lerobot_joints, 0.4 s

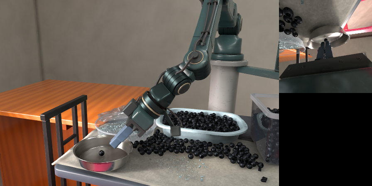R joints -37 73 70 40 15 -130, 600 229 59, 57 -35 -74, 53 85 0, 3. Camera 803 761 334, -44 -86 -25, -89 45 1
{"j1.pos": -36.8, "j2.pos": 72.8, "j3.pos": 69.7, "j4.pos": 40.3, "j5.pos": 14.8, "j6.pos": -129.8, "grip.pos": 3}

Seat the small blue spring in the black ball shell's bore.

{"j1.pos": -36.8, "j2.pos": 73.0, "j3.pos": 69.8, "j4.pos": 40.0, "j5.pos": 14.3, "j6.pos": -130.0, "grip.pos": 5}
